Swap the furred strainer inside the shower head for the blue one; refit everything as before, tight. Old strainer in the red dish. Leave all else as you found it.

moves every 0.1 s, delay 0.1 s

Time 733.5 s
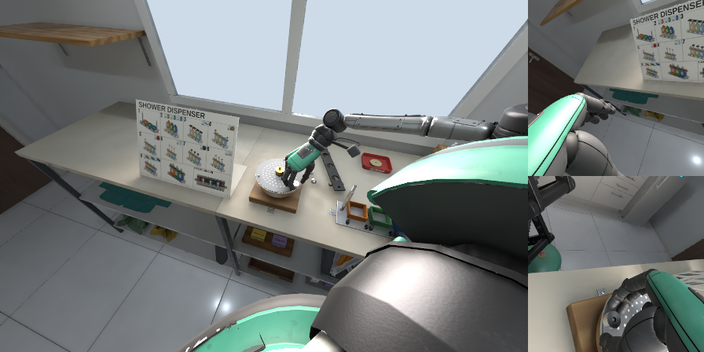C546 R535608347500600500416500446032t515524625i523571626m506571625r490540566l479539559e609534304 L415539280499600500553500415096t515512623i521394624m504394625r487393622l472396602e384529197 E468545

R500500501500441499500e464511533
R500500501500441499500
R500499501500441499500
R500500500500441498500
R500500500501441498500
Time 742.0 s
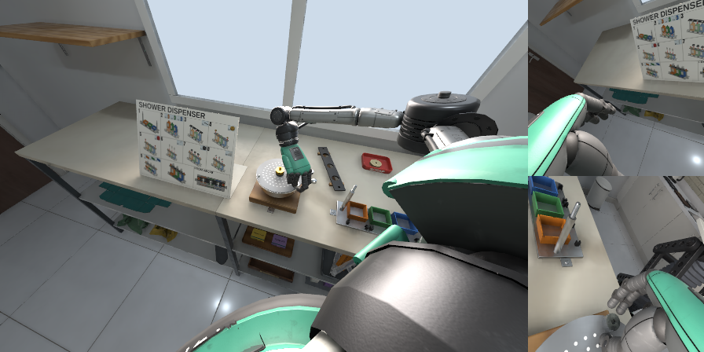C546 R535608347500600499550500413032t515523625i524571626m506570625r490540566l478539560e586540323 L415539280499600500553500415096t515512623i521394624m504394625r487393622l472396602e384528197 E468545

hold
hold
Rt500504500i500497500m500497500
Rt500506500i500494500m500495500
Rm500495500
Rt500505500i500494500m500495500
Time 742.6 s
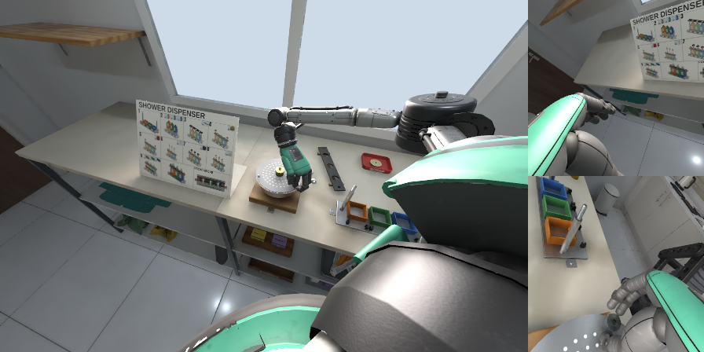C546 R535609347500600500551500414027t515526625i524568626m506567626r490540566l478539560e585540324 L415539280499600500553500415096t515512623i521394624m504394625r487393622l472396602e384528197 E468545

Rt500505500i500494500m500495500
Ri500494500m500494500
Rt499500500i500494500m500499500
Rm500500499
Rt501510497i499496498m500495497r500500499l501500499
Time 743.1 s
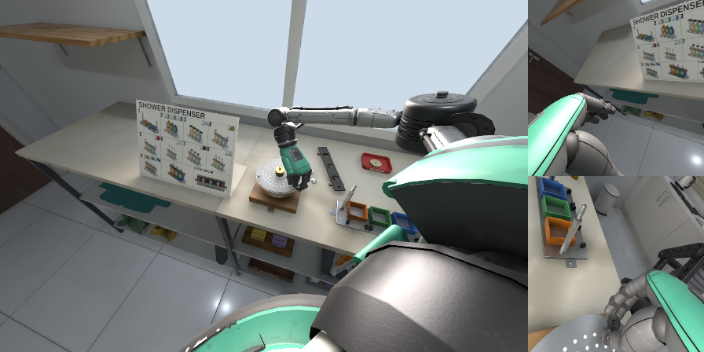C546 R535608347500600500551500414016t515530625i524559626m506563626r490540566l478539560e585540324 L415539280499600500553500415096t515512623i521394624m504394625r487393622l472396602e384528197 E468545

Rt502517495i499494497m499491497r500500497l501500497
R500500500500501500500t502518495i499493497m499491497
R500499500500508500500t501516495r500500497l500500497
R500500500500518501500r500500497l500500498
R500500499500535501500l500500498
R500500499500549500500r500500497l501501498e520496489
